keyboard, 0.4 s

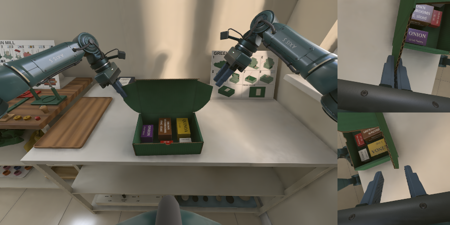R 197 229 484, -47 88 2, 11 4 99, 40. L -190 289 481, 41 91 2, 1 2 -100, 2. Base. Head 0 39. Camera 479, 0 63 78, 100 0 0

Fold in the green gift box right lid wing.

R> a20 f52 w2 i3 q6 l3 x40 L> x2
